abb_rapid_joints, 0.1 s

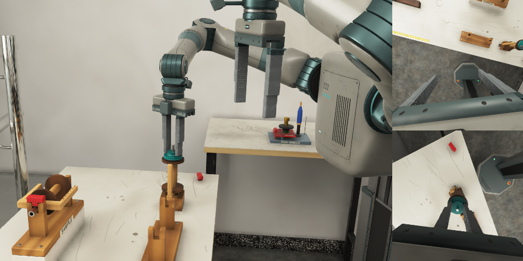R joints 113 45 -114 118 -79 76 25, 531 -225 1039, 0 1 -100, -68 73 0, 34. L joints 121 44 -80 120 -54 104 -90, 424 200 1279, 0 0 -100, 13 -99 0, 128. Torso joints 745. Base. Camera 697 1009 1461, -18 -94 -28, -98 18 3
T_ROB_R: MoveAbsJ [112.8,44.7,-114.0,117.8,-79.1,75.7,25.4], vmax, fine, tool0;
T_ROB_R: g_MoveTo 34.4;
T_ROB_L: MoveAbsJ [121.1,44.2,-80.0,119.8,-54.1,104.5,-90.4], vmax, fine, tool0;
T_ROB_L: g_MoveTo 128.0;
Set_torso [745.3];
Set_base [0.0,0.0,0.0];

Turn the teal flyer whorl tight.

T_ROB_R: MoveAbsJ [114.6,44.1,-116.4,117.9,-78.5,74.1,61.7], vmax, fine, tool0;
T_ROB_R: g_MoveTo 26.5;
